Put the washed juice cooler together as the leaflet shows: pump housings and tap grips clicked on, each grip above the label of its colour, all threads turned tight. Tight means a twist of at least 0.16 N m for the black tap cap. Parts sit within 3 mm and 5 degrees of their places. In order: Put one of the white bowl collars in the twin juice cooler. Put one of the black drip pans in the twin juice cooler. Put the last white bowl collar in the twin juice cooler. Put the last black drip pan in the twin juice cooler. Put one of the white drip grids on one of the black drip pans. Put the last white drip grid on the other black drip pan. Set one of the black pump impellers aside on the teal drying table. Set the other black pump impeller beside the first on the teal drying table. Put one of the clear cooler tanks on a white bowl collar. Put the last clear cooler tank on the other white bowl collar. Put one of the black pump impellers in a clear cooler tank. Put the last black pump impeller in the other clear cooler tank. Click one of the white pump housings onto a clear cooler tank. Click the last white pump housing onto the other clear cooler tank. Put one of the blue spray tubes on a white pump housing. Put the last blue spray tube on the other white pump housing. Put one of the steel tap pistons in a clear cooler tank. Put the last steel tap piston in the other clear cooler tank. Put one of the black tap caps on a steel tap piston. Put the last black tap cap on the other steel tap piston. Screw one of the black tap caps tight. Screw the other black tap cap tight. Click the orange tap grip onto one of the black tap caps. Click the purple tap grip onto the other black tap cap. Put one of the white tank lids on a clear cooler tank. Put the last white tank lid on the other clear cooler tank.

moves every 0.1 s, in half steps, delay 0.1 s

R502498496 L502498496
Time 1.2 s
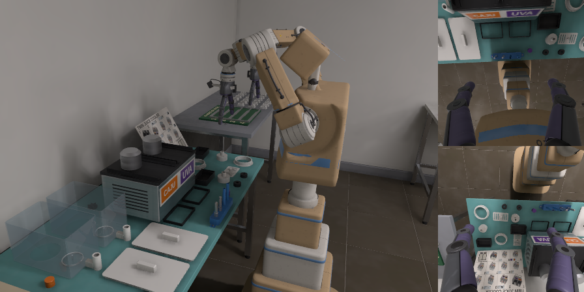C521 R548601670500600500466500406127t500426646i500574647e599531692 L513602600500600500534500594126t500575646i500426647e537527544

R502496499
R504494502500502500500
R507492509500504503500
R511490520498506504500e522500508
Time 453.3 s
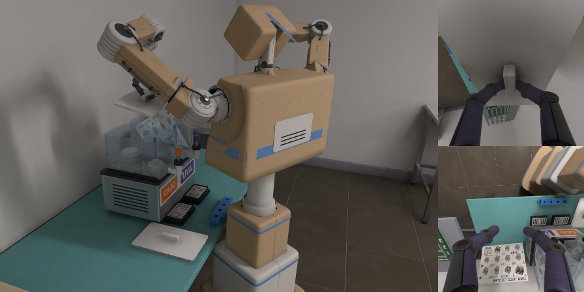C521 R553595663492600504459500409043t500471646i500529647e612522648 L433581596488590543404479516011t500513645i500485646e433522512

L499504550501456492500e534486565
L499506547501456492500e529498566
L499514547503456490500e526510568
L499518547504458492500e527514566
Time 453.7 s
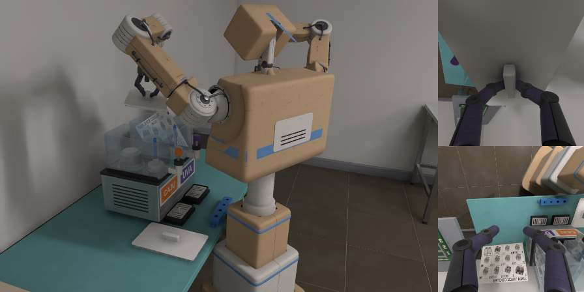C521 R553595663492600504459500409043t500471646i500529647e612522648 L432583607481591537402487484011t500513645i500485646e440519527

L499522547504458492500
L499526547507456492500
L500534546507456492500
L499542544507456492500
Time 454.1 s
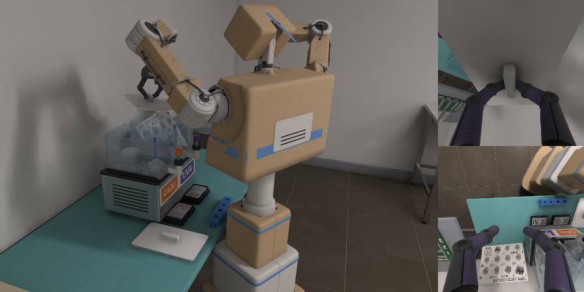C521 R553595663492600504459500409043t500471646i500529647e612522648 L432588618476592532412494453011t500513645i500485646e446523541

L500554541506456495500
L500562536506458498500
L500562523504464499500
L500554510503472500500
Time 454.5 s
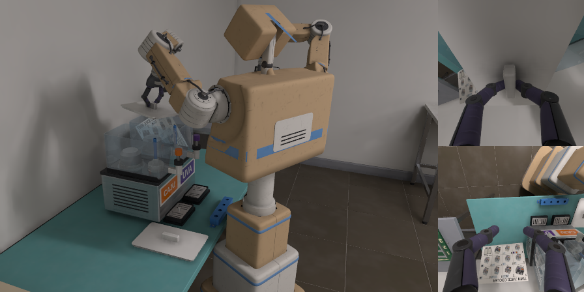C521 R553595663492600504459500409043t500471646i500529647e612522648 L432600627471592527432499427011t500513645i500485646e453532555

L500532500503484500500
hold
hold
hold
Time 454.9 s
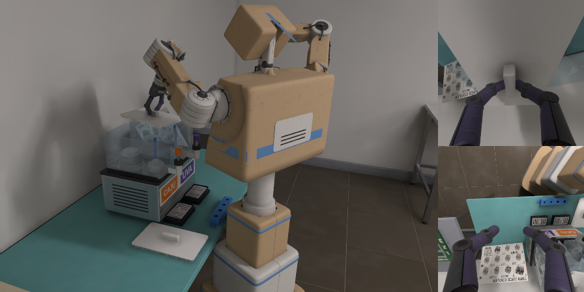C521 R553595663492600504459500409043t500471646i500529647e612522648 L432608629468592524442501418011t500513645i500485646e454538559

hold
hold
L501498494t500472484i500542471
L501498492
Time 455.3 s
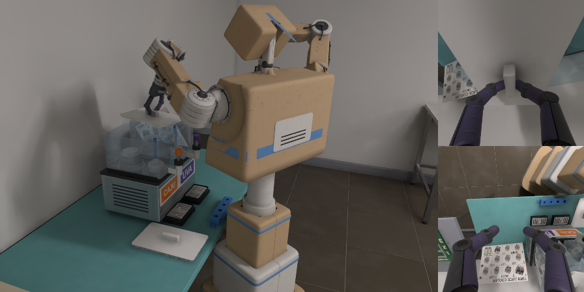C521 R553595663492600504459500409043t500471646i500529647e612522648 L432608629468592524442501419011t500513645i500485646e454538559

hold
hold
hold
hold
B501493505
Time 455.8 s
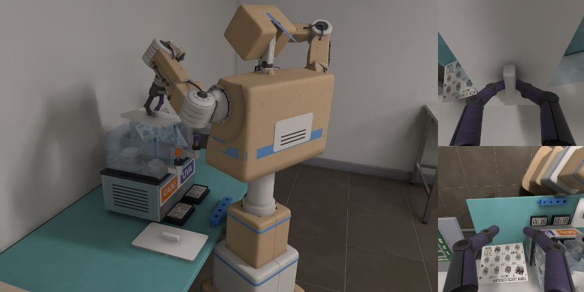C521 R553595663492600504459500409043t500471646i500529647e612522648 L432608629467591524442501419011t500513645i500485646e454538559

B504481514
B508467524
B511456532
B513448538
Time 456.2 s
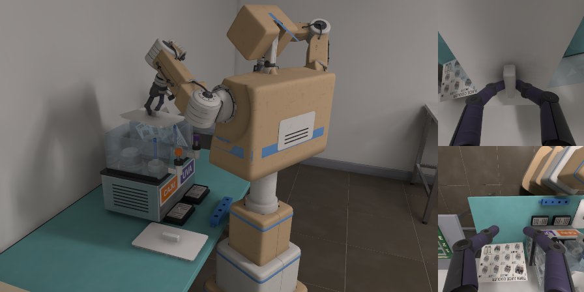C521 R552594669492600504462501407043t500471646i500529647e612522657 L432608629467592523445501416011t500513645i500486646e458538562

B515442542
B516440544
B515443542
L498496491 B514448538
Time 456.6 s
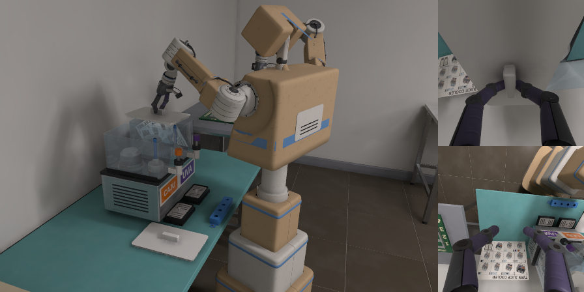C521 R552595690491600502474500404043t500471646i500529647e612522684 L437608637464591518456501410011t500513645i500485646e470538571

B511458530
R497494490 B507469523
B504482513
hold
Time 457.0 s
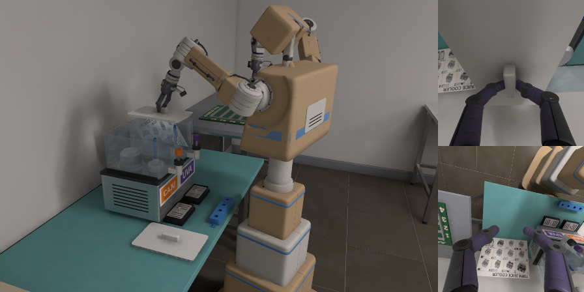C521 R548595706491600501483500401043t500471646i500529647e609521705 L439608642462592515464500407011t500513645i500485646e478537578

hold
hold
hold
hold
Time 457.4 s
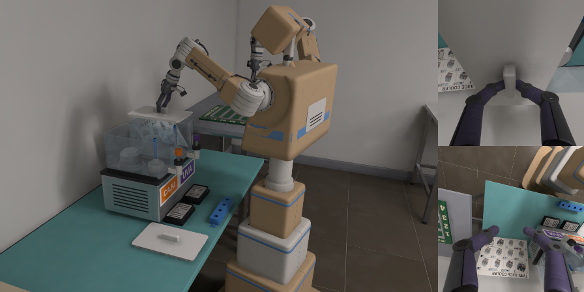C521 R548595706491600502484500401043t500471646i500529647e609521707 L439608641463592515465501406011t500513645i500485646e479537580

L507500502
R501496494 L508504504
L507502502503500500500
hold
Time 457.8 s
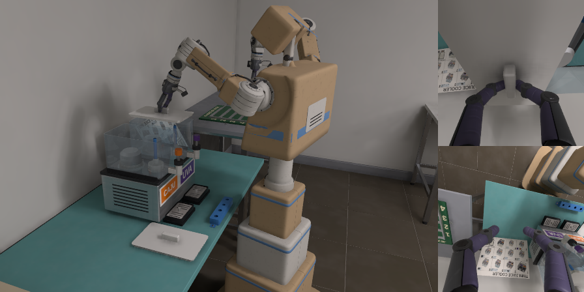C521 R548595707491600501484500401043t500471646i500529647e609522707 L440609643462592515465501406011t500513645i500485646e480538581

hold
hold
L501504494
L499510493
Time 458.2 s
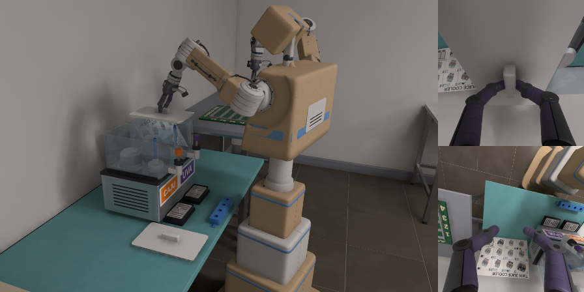C521 R548595707491600501484500401043t500471646i500529647e609522707 L441609644462591515465501406011t500513645i500485646e480538581

L498514491
L499514493
L501516494
L502514496
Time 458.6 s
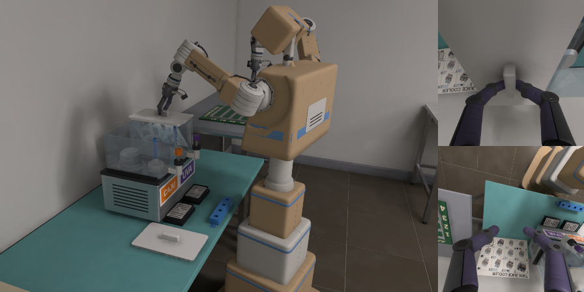C521 R548595707491600501484500401043t500471646i500529647e609522707 L440612643462591516465502406011t500513645i500485646e478540580

L502514496
L502512496
L501506494
hold
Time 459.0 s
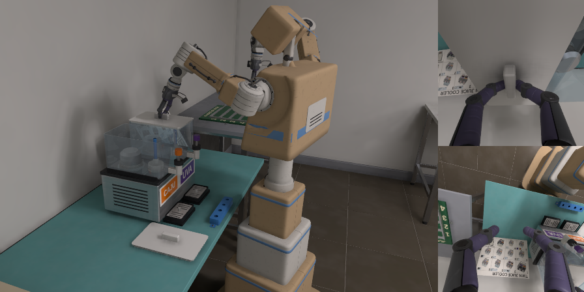C521 R548595707491600501484500401043t500471646i500529647e609522707 L440616643462591515465501406011t500513645i500485646e477542580

hold
L502498496
Lt500479489i500534480
Lt500492497i500513495
Lt500501500i500499500
Lt500503500i500497500
Lt500505500i500495500
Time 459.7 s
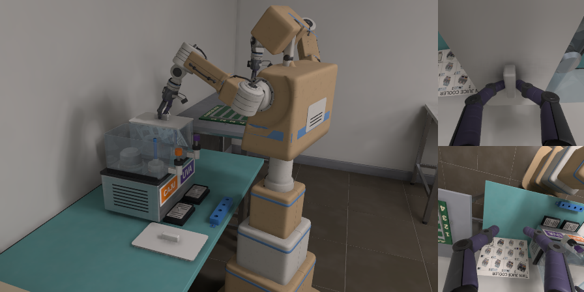C521 R548595707491600501484500401043t500471646i500529647e609522707 L440616643462591516465502406014t500515645i500484646e477542580

Lt500508500i500493500
Lt500508500
Lt500505500
hold
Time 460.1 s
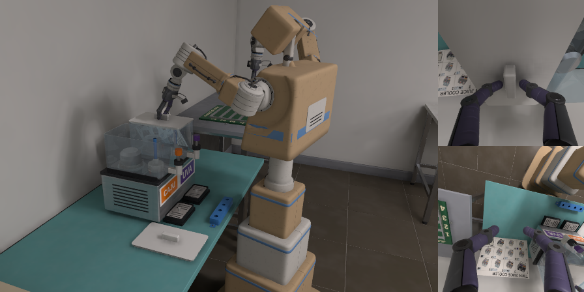C521 R548595707491600501484500401043t500471646i500529647e609522707 L440616643462591516465502406029t500523645i500477646e477542580

hold
hold
L502470496
L507442489t500500501e517466502
L529436466499500498500e513440474
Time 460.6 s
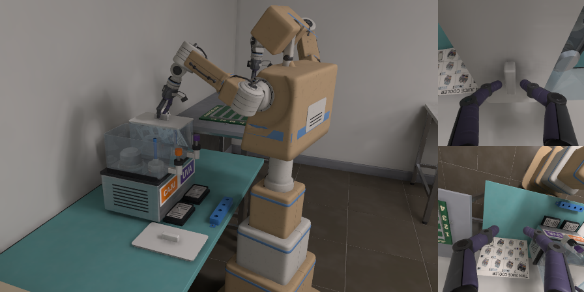C521 R548595707491600501484500401043t500471646i500529647e609522707 L440612643462591516465502406031t500524645i500476646e477541580

L551452439498500497500e503432449
L559470420e495440435
L561486410498498494500e489456432
L556494404497498492500e490462429
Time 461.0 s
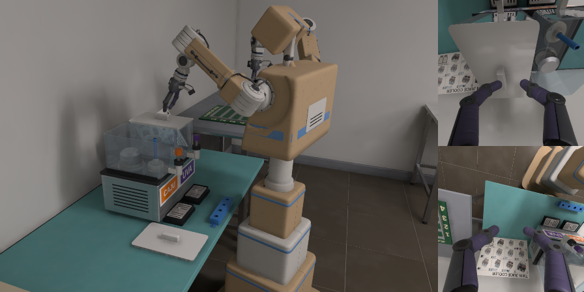C521 R548595707491600501484500401043t500471646i500529647e609522707 L451604630463592515465501406031t500524646i500476646e478527569

L550500402497500492500e492466429
L540502396497500492500e487476423
L531506391495500491500e482490417
L515510391494500492500
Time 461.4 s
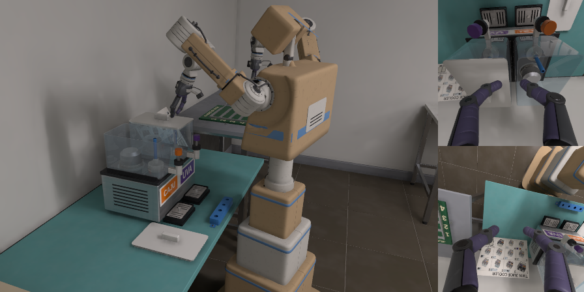C521 R548595707491600501484500401043t500471646i500529647e609522707 L460604610467593514465501406031t500524646i500476646e476520552

L502516391495498494500
L491524392497498492500
L486532396497500492500
L484542400495500494500
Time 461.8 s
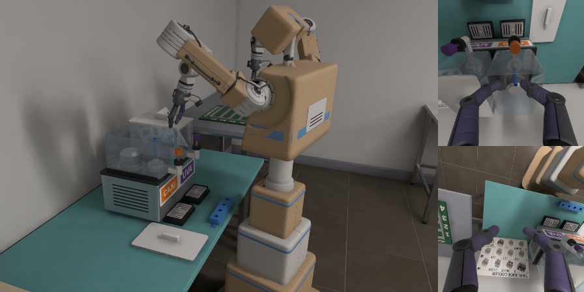C521 R548595707491600501484500401043t500471646i500529647e609522707 L460608587471595512466501406031t500524646i500476646e471522532

L486550409495498494500e485544423
L489560412
L495568417496500495500
L499572424
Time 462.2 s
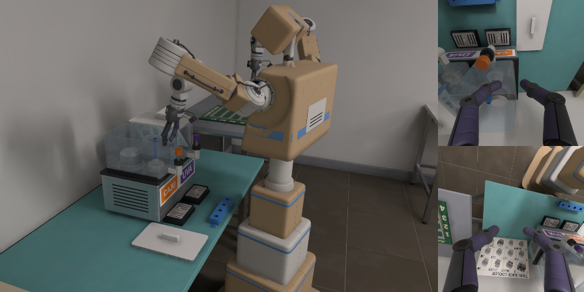C521 R548595707491600501484500401043t500471646i500529647e609522707 L457621568475596510466500406031t500524646i500476646e468532514

L501576430498500497500
L506584434
L510586441499498498500
L512590447499498498500e506580459
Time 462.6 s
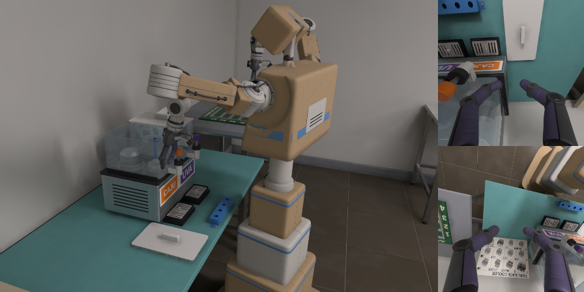C521 R548595707491600501484500401043t500471646i500529647e609522707 L457638553478597508466500406031t500524646i500476646e467548501

L511592453499500498500e512582460
Re496498498 L512594457e519576462
L511596463500500500500e520564471
L511596468e516552482
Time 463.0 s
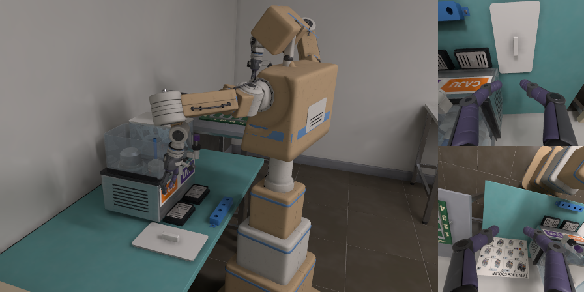C521 R548595706491600501484500401043t500471646i500529647e609522707 L460659543479598507466500406031t500524646i500476646e469565492

L510598474500500500500e508546494
L509598483e498542507
L506598488e494544515
L503578495e497542515
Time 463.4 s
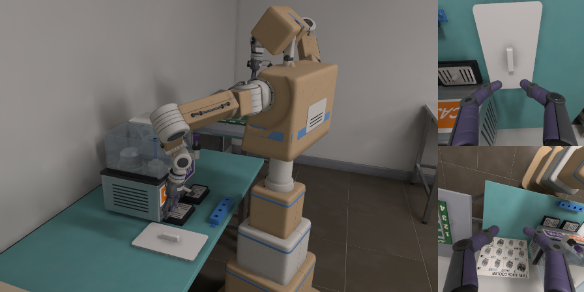C521 R548595706491600501484500401043t500471646i500529647e609522707 L461681537480598506466499406031t500524646i500476646e471575490

L504560499
L504532505503500500500
hold
L502498503
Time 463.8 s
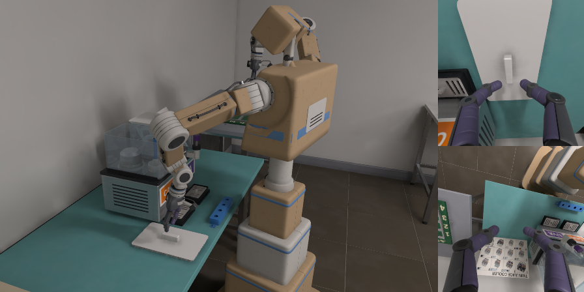C521 R548595706491600502484500401043t500471646i500529647e609521707 L462693537480598506466499406031t500524646i500476646e470582493

hold
L501500502
L502514503502500499500
L504530505
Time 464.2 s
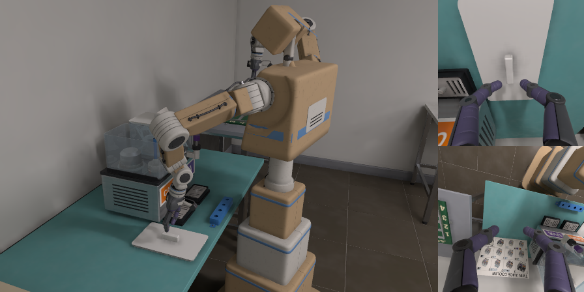C521 R548595706491600502484500401043t500471646i500529647e609521707 L462693537480598507466500406031t500524646i500476646e470582493

L504536505
L502536503
L501534502
L503528500
